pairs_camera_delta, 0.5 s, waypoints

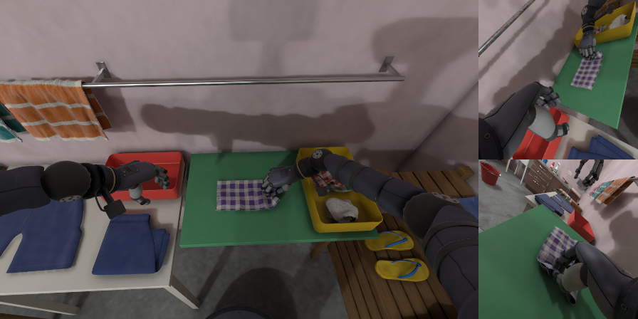R 119 128 798, -20 64 74, -98 -9 -19, 0, tips 15 43 121, 20 57 124, 4 58 124, -12 55 121, -27 57 109. L -228 91 593, 5 59 81, -60 67 -45, 43, tips 15 -18 124, 21 -76 125, 4 -76 125, -13 -76 122, -28 -79 109. Base. Head 0 50. Camera 1526, 0 -64 -77

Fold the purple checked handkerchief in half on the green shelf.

R: position x=-19 y=-19 z=-22 rotation rx=+0.5 ry=+2.6 rz=-2.2 grip=+1 thumb thumb_x=+2 thumb_y=+6 thumb_z=-2 index index_x=+0 index_y=-7 index_z=-2 middle middle_x=+0 middle_y=-1 middle_z=-1 ring ring_x=+0 ring_y=+0 ring_z=+0 little little_x=+0 little_y=+0 little_z=+0 | L: position x=+0 y=+0 z=+0 grip=+1 thumb thumb_x=+0 thumb_y=+0 thumb_z=+0 index index_x=+0 index_y=+0 index_z=+0 middle middle_x=+0 middle_y=+0 middle_z=+0 ring ring_x=+0 ring_y=+0 ring_z=+0 little little_x=+0 little_y=+0 little_z=+0 | base forward=+0 left=+0 turn_left=+0.0 | head pan=+0.1 tilt=+0.0
